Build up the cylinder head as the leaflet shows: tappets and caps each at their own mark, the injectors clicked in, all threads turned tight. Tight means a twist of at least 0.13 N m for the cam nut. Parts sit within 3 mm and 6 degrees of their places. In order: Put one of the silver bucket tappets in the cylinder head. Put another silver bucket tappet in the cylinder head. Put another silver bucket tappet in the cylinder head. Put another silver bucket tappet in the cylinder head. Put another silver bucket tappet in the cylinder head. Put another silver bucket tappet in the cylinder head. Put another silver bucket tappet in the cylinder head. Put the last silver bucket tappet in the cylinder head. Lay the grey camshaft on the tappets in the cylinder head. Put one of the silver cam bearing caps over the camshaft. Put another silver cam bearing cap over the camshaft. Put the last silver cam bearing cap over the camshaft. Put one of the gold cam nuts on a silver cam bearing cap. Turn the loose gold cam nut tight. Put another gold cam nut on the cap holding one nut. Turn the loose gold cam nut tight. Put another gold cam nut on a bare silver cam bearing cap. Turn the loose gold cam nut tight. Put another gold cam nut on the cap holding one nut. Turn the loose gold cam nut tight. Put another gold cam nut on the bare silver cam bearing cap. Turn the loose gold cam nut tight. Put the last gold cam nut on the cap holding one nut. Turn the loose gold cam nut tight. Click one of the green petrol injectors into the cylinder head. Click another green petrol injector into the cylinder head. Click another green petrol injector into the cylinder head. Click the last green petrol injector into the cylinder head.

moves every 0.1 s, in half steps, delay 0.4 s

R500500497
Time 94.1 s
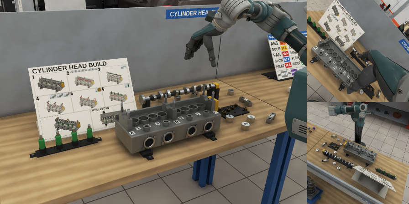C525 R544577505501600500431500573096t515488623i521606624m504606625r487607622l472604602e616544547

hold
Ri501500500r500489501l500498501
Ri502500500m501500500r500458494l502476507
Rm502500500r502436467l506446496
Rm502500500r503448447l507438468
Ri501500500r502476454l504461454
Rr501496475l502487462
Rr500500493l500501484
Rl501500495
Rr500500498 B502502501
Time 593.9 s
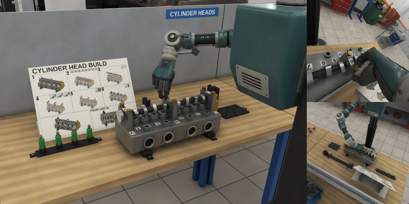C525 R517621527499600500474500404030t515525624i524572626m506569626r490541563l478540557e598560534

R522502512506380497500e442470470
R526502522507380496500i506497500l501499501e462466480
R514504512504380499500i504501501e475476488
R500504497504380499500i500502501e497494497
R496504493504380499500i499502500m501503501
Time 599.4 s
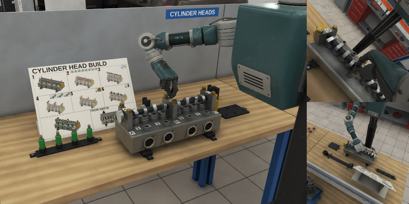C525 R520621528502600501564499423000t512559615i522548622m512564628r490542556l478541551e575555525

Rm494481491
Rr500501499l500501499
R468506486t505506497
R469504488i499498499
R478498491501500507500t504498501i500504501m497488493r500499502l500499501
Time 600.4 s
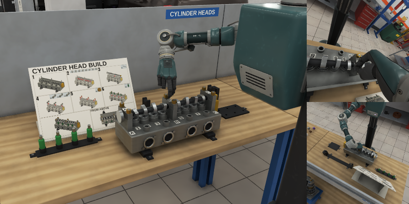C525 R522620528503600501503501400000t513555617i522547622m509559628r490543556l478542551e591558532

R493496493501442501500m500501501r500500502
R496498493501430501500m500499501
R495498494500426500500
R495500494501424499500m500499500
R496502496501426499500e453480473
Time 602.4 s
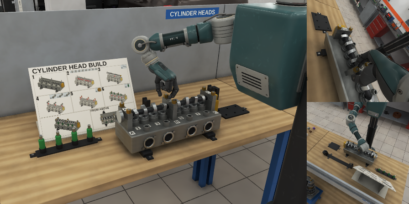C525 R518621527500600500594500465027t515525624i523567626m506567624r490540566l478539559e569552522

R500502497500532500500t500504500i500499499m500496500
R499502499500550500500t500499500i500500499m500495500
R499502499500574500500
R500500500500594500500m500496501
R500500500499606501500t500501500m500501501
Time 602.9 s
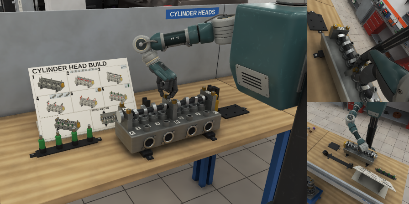C525 R518621526500600500590500456015t515531624i524560626m506562625r490540566l478539559e570552523

R497500497499608501500t501507499i499496499m500498499r500500499
R497502497500608500500t501513497i498494498m500495497r500500497l501500498
R500500500500608500500t501515496i499493498m499493497
R501498501499608501500t501513496m499493497r500500497l501500497
R501498499499608501500m499492497r500500497e607500526
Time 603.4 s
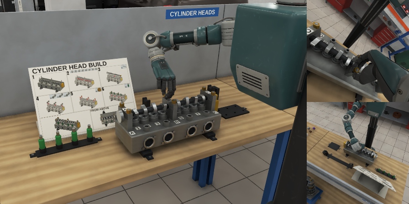C525 R518621527500600500539500408015t515531624i524561625m506560626r490540566l478539559e579556528

R501498499499608501500m500491496l500500498
R501498499500606503500i498494498r500500497l500500498
R501498499500596503500t503512496l500501498
R500498497499578501500
R500496497499548501500r500501497l500501498
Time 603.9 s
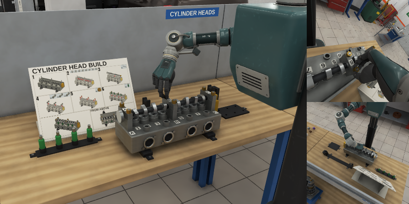C525 R518621527501600500451501413010t514534624i524559625m506560626r490540562l479540556e603559535

hold
Rt503510497m500493497l500501498
Rt503511497i498493498m500492497r500501499
Rl500501499
Rt501506499i499496499m500496499
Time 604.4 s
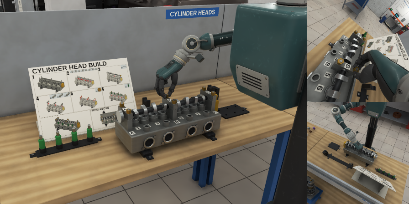C525 R518621526500600500409500458009t514535624i524559625m506559625r490540559l479541553e618554538

R500498497t499500500i500499500m500500499r500499500l500499501
R500498497500496500500t500499500i500501500m500501500l500499501
Rt500498499i500501499m500501499
R499498499501488499500t500498499i500502499m500501499
R499500499501478499500t500497499i500502499m500502499
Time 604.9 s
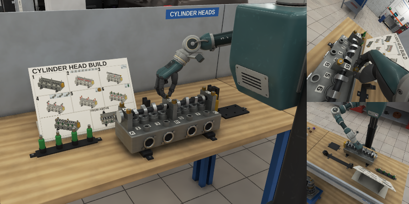C525 R518621527500600500408500460010t515534624i524560626m506560626r490542557l478542551e619554538

R497500497501458499500t500493501i499507500m500508500r500500502l501499502
R500502497500436500500i499508500r500501505l501498503
R497500497500414500500t500495501i499505500m500505500r500500505l501499506
R497500497501396499500i500501500
R495500494503386500500r500500502l500500503
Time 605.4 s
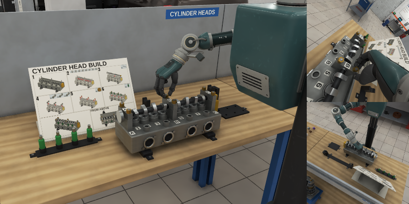C525 R518621527500600500412500452016t515532623i524563625m506563625r490541557l478541552e618554538

R496500493503382500500r500500502l500500502
R497500494501382499500
R502502496501382499500r499500502
R502502496503382497500r499500502
R502502496504382499500r500500502
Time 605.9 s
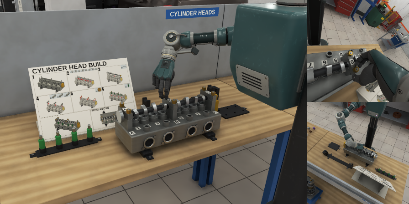C525 R518621527500600500469500405028t514525624i524569625m506569625r491541563l479539558e600558535

R500502497504382499500i500500501
R500502497504382499500
R503502497503382500500e474488486
R503502497503384500500
R503500497503392500500m501501501e508500506
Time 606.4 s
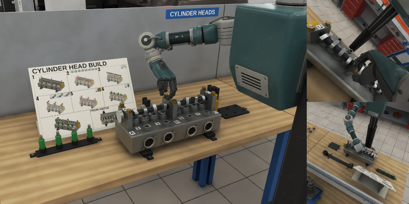C525 R518621526499600499572500431028t514525624i524568625m506569625r490540566l479539559e575554526

R500500497503404500500
R502502496500430500500
R500498497500464500500
hold
hold
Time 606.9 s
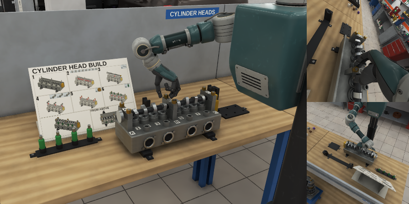C525 R518621526500600500598500522028t514525624i524569626m506569625r490541566l479539559e570550523

hold
R501500499500502500500t501505500i500493500m500495500
R500500500500504500500
R500498500500506500500t500505500i500493500m500495500
R500498497500506500500t500504500i500493499m500495500
R500498497500508500500t500504500i500493499m500495500
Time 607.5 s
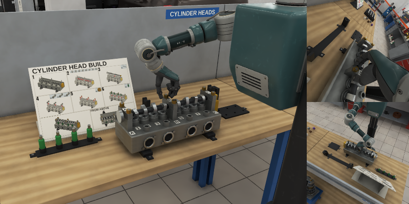C525 R518621526500600500590500544028t514525624i524568626m507569625r490541566l479539559e572549525

R500500497500514500500t500504500i500498499m500494500
R499500496500530500500t500500499m500494500
R499500496500550500500t501504499i499496499m499498499
R497500497500570500500t502513496i498492498m499494496r500500498l500500498
R496502496500586500500t502521493i498489496m498490494r500500497
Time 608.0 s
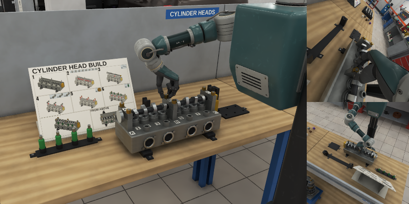C525 R518621526500600500592500539013t515532625i524560626m507561626r490541566l479539559e572549525

R497502494500594500500t503522492i498489496m499486493l501500497
R497500491499596501500r500500497
R498500489497594503500r500500497l501501498
R495500488497594503500l501500498e522504515
R489500485497586503500m496483493r500500497l500500498e528500518
